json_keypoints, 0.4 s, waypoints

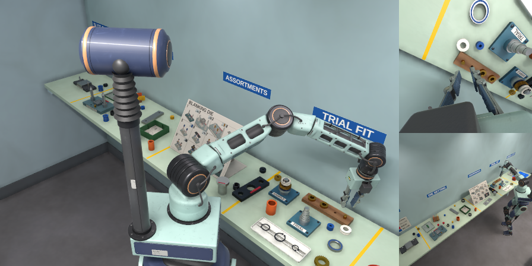R 256 -608 107, 21 5 -98, -15 99 2, 29. Base. Camera -840 -134 1089, 84 9 -53, 11 -99 0
{"arm": {"points": [231.0, -614.1, 223.8, 259.8, -632.6, 106.3, 252.6, -584.2, 107.1]}, "base": [0.0, 0.0, 0.000]}

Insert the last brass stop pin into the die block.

{"arm": {"points": [226.5, -615.8, 162.2, 255.9, -636.0, 45.0, 249.3, -587.5, 45.2]}}
